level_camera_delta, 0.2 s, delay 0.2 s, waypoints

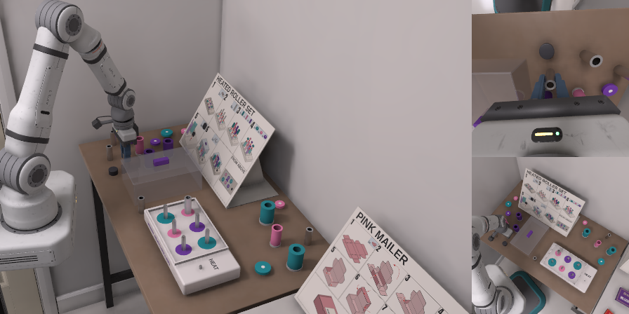R -319 1032 1517, 0 100 -1, -49 0 87, 19. Base. Camera 1085, 3 56 83, 100 -5 0

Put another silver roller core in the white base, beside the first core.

R530420460501501501481 B500500500
